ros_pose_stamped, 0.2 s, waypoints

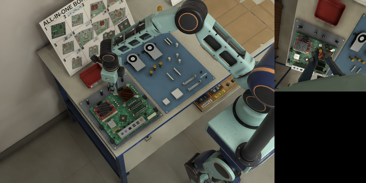R 507 309 94, -1 0 -100, 60 -80 -1, 15. Base. Camera -184 678 1521, 38 -27 -88, -61 -80 -2
pose: {position: {x: 0.5066, y: 0.3089, z: 0.0943}, orientation: {x: -0.948, y: -0.319, z: 0.005, w: 0.004}}
gripper: {position: 0.0146}
base: {forward: 0.0000, left: 0.0000, turn_left: 0.000}

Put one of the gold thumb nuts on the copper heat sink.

pose: {position: {x: 0.5058, y: 0.3089, z: 0.0930}, orientation: {x: -0.948, y: -0.318, z: 0.006, w: 0.004}}
gripper: {position: 0.0000}
base: {forward: 0.0001, left: 0.0001, turn_left: 0.000}
